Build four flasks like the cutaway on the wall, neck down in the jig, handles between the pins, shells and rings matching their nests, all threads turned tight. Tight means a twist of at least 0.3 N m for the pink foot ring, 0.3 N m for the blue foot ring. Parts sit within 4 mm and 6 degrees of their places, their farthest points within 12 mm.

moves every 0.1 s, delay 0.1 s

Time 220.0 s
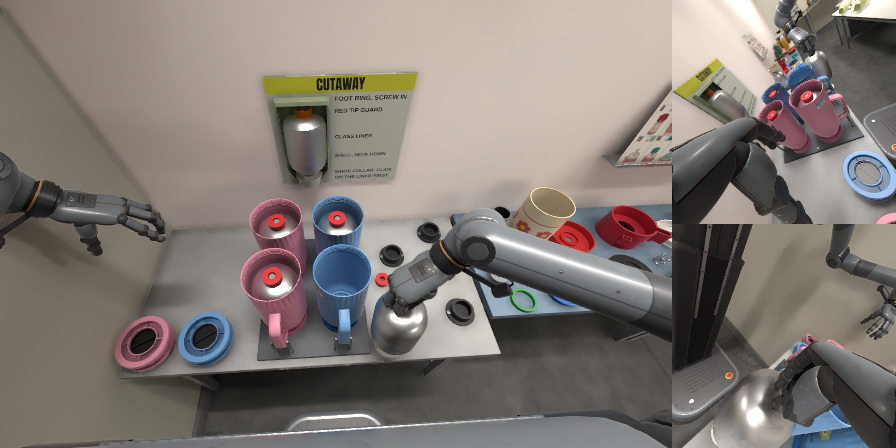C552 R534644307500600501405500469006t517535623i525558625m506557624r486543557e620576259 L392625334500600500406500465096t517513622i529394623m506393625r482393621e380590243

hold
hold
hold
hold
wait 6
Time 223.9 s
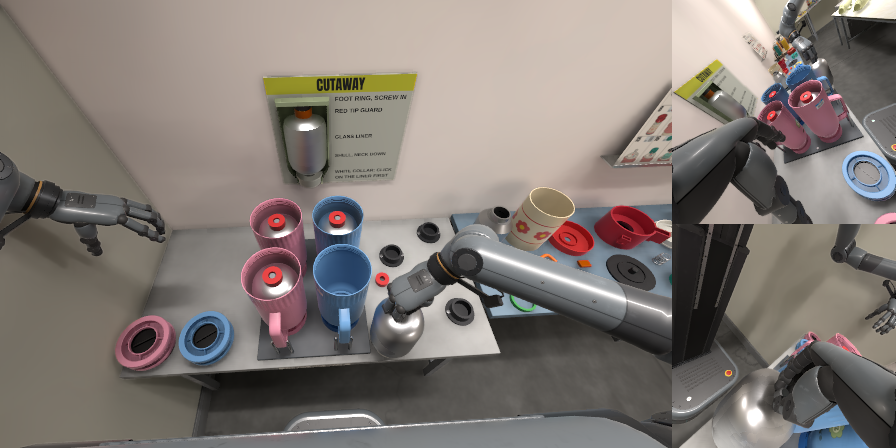C552 R535654309498600502405498469006t517534623i524558624m506556624r486543557e618581259 L392625334500600500407500465096t517513622i529394623m506393625r482393621e381591244

R502498499
R501488500
R500476500500498500500
R499463499500493500500 L500499499
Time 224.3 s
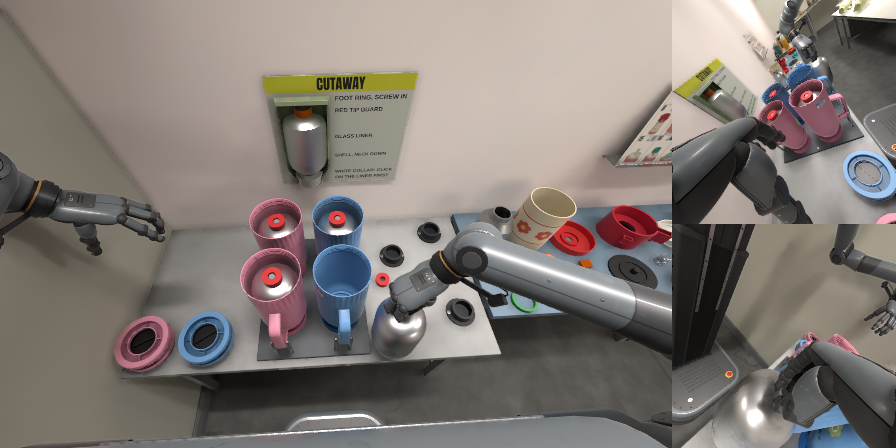C552 R536651307498600501405498469006t517534623i524558625m506557624r486543557e618579257 L392624334500600500406500465096t517513622i529394623m506393625r482393621e380590243

R499455499500489500500e504479511
R499449500499487501500e503478513
R500446501499487501500e501480513
R500445501499488500500e501481512
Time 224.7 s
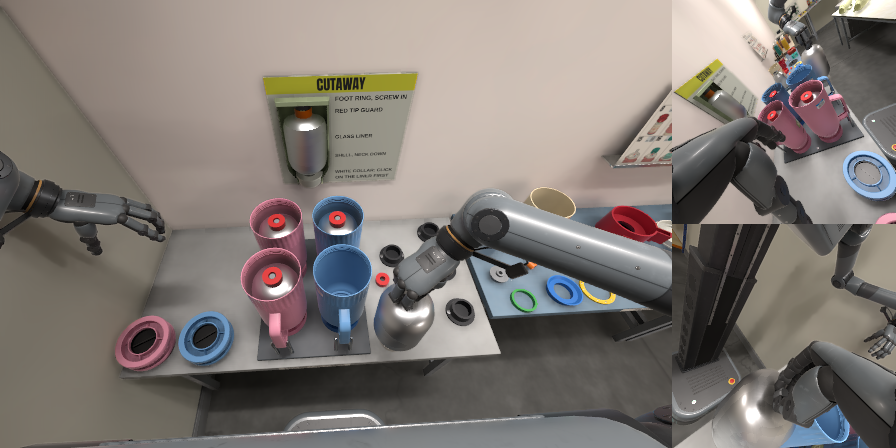C552 R535632307497600500411497454006t517534623i524558625m506557624r486543557e620571261 L392624334500600500406500465096t517513622i529394623m506393625r482393621e380590243

R500444499499489500500e500482512
R500444499499490500500e499484512
R500445500499491500500e498485513
R498445502499492500500e496487516
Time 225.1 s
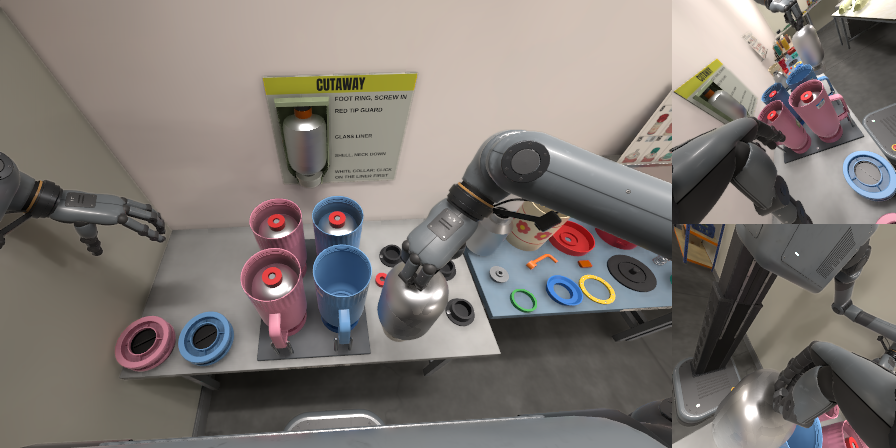C552 R536608307497600499420497440006t517534623i524558625m506557624r486543557e620564266 L392625334500600500406500465096t517513622i529394623m506393625r482393621e380591243

R495446504499493500500e492491521
R489448508499494500500e488495528
R483451512500495500500
R474458518500495500500
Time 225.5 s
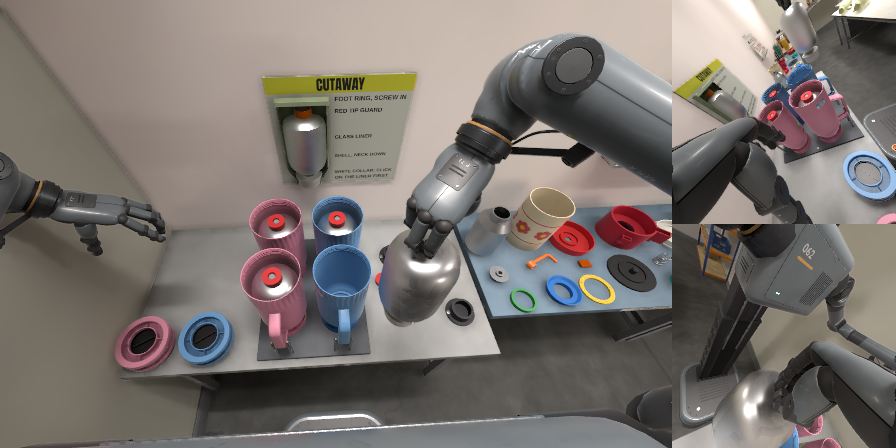C552 R532585309497600499427497432006t517534623i524558625m506557624r486543557e617559275 L392625334500600500406500465096t517513622i529394623m506393625r482393621e380590243

R466468523499496500500
R460481526499496500500 L499501500
R459492528500497500500
R462500525501498501500
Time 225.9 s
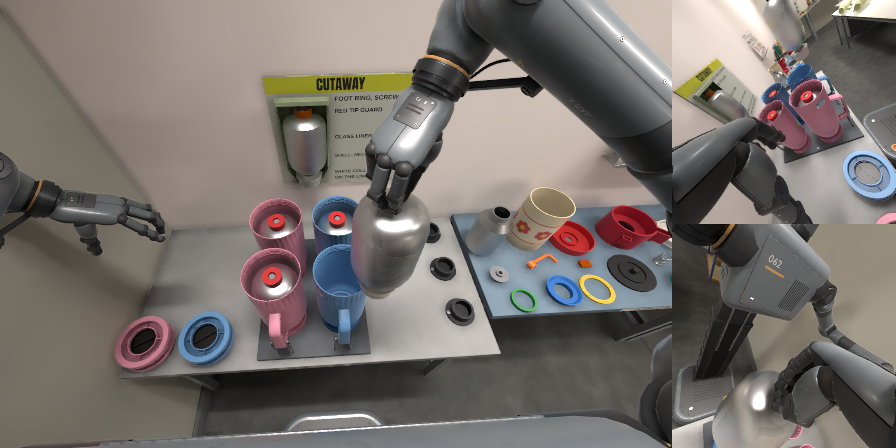C552 R518574319498600497431497427006t517534623i524558625m506557624r486543557e603560294 L392625334500600500407500465096t517513622i529394623m506393625r482393621e380590243

R468505521501498501500
R476506517 L501499499
R483505512501499501500
R490503507
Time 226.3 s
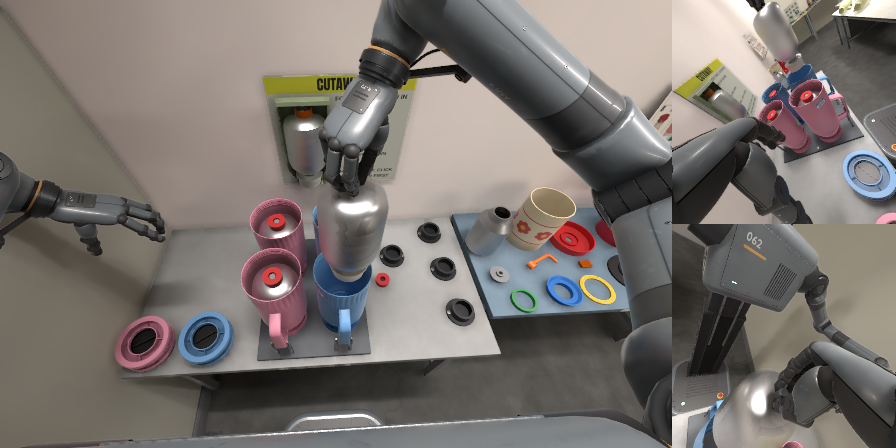C552 R505576328498600497433497426006t517534623i524558625m506557624r486543557e589561305 L392625334500600500407500465096t517513622i529394623m506393625r482393621e381590243

R495501504
R498500501500500500500
hold
hold
